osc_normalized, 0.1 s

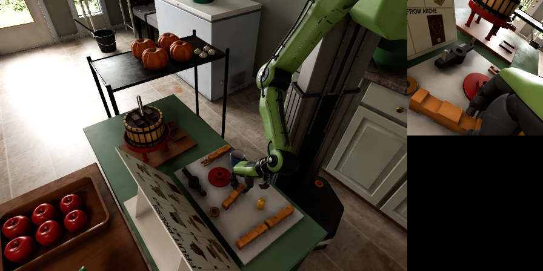R 238 -463 41, 6 -9 -99, -78 -62 1, 16, tips 14 30 124, 24 61 125, 6 62 125, -10 41 58. Base. Camera 721 -654 771, -73 10 -68, 15 99 -2

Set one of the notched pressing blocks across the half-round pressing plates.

[0.003, 0.001, 0.088, -0.015, 0.012, 0.025, 0.97, 0.000, 0.000, 0.000, 0.000, 0.000, 0.000, 0.000, 0.000, 0.000, 0.000, 0.000, 0.000, 0.000, 0.000, 0.000]
